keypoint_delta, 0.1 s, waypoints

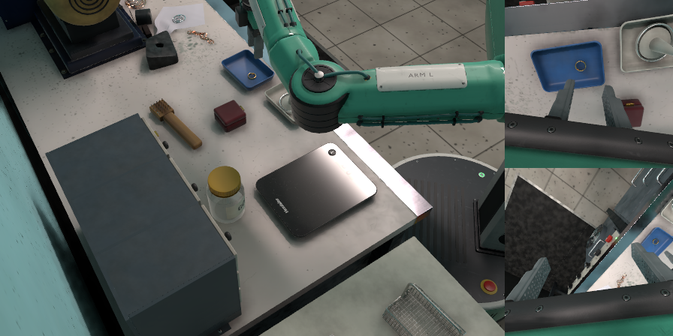R 163 591 1158, 0 100 0, -22 0 -98, 110. L -10 780 953, -3 100 -2, 30 -1 -95, 38. Camera 893, -2 80 60, 100 2 0

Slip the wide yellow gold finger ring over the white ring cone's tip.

R499500499501499500501500500 L488538514500500501500500501
